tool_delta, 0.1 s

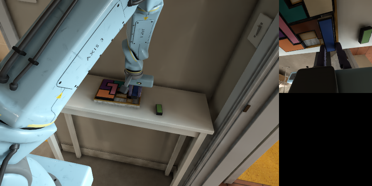R 8 438 524, 0 100 0, 99 0 -10, 24. Camera 1351, 6 64 77, 100 -9 0

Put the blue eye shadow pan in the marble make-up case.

R500506506500500500496
